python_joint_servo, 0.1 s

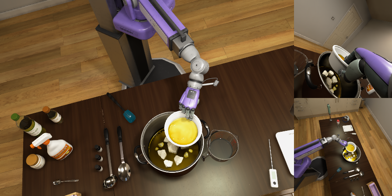R joints 27 84 39 -58 -55 75, 561 -409 254, 7 -40 -92, 17 -90 40, 0, tips 15 40 121, 22 57 121, 6 52 124, -8 29 64, -17 31 56. Torso joints 707. Camera 766 -802 1328, -35 31 -88, 83 54 -14
arm.servo_j([0.466, 1.468, 0.039, -1.013, -0.954, 1.312])
arm.gripper.move(0.000)
arm.move_thumb(0.015, 0.040, 0.121)
arm.move_index(0.022, 0.057, 0.121)
arm.move_middle(0.006, 0.052, 0.124)
arm.move_ring(-0.008, 0.029, 0.064)
arm.move_little(-0.017, 0.031, 0.056)
torso.move(0.707)

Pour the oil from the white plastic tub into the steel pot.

arm.servo_j([0.498, 1.462, 0.044, -1.025, -0.927, 1.314])
arm.move_thumb(0.013, 0.059, 0.112)
arm.move_index(0.022, 0.051, 0.120)
arm.move_middle(0.005, 0.043, 0.118)
arm.move_ring(-0.008, 0.029, 0.063)
arm.move_little(-0.017, 0.031, 0.057)
